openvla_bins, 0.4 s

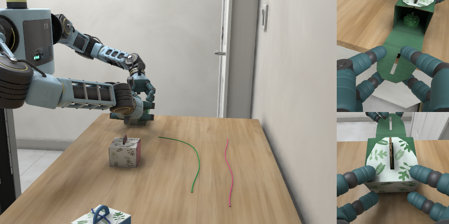R -108 6 1247, 10 20 98, 99 4 -11, 35, tips 18 -26 110, 19 26 110, -19 26 110, -19 -25 110. L -93 -37 1402, 19 71 -67, -97 5 -22, 16, tips 19 17 131, 19 -16 131, -19 -16 131, -19 16 131. Base. Camera 1237, 1 -96 -27

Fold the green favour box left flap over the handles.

129 127 134 128 128 128 82 128 128 128 128 128 128 128 128 128 128 128 128 126 98 93 127 152 135 36 128 128 128 128 128 128 128 128 128 128 128 128 128 128 128
